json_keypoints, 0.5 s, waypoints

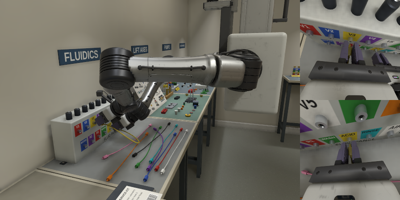R 621 19 71, 82 1 -57, 1 -100 0, 13. L 621 154 150, 82 1 -57, 1 -100 0, 13. Base. Camera 52 976 494, 35 -90 -25, -93 -36 -2
{"right": {"points": [522.8, 18.3, 139.6, 621.0, 35.5, 70.9, 621.2, 2.4, 70.9]}, "left": {"points": [522.4, 153.6, 219.3, 620.8, 137.7, 150.5, 620.6, 170.7, 150.5]}, "base": [0.0, 0.0, 0.000]}

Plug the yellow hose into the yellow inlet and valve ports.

{"right": {"points": [530.3, 18.4, 139.1, 628.6, 28.9, 70.4, 628.7, 8.9, 70.3]}, "left": {"points": [529.0, 152.8, 218.9, 627.3, 143.8, 149.9, 627.1, 163.8, 150.0]}, "base": [0.0, -0.2, 0.000]}
